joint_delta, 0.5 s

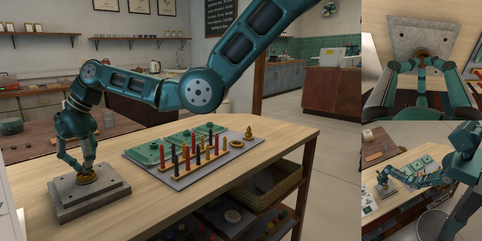R joints -3 34 69 23 -70 144, 615 71 82, -1 0 -100, -79 -61 0, 11, tips 0 -13 152, 13 7 152, -12 7 153. Torso joints 758. Base. Camera 164 429 360, 40 -87 -30, -91 -40 -4

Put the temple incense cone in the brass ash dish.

R500495483503524489489t500508496i489493494m512495493 B500500500
